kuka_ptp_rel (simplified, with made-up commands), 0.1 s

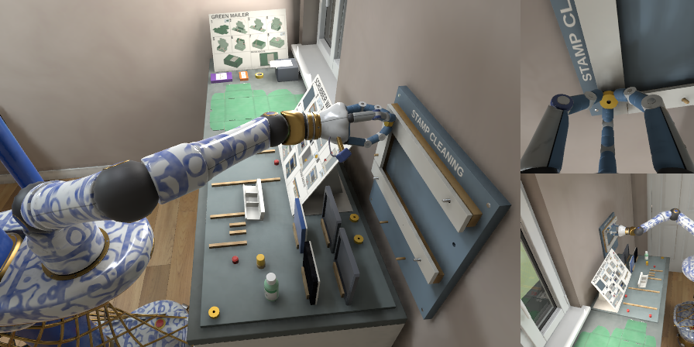R joints 35 60 75 89 19 -48 147, 819 63 399, 100 -1 0, 0 65 -76, 19, tips 0 -15 146, 16 10 146, -15 10 146. Torso joints 591. Base. Camera 514 -516 801, 3 74 -67, 100 -8 -4

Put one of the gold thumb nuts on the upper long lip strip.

PTP_REL {A1 0.12, A2 7.42, A3 7.93, A4 0.08, A5 -1.42, A6 -2.58, A7 0.58}
GRIP(4.0)
SET_torso({t1 1.6})
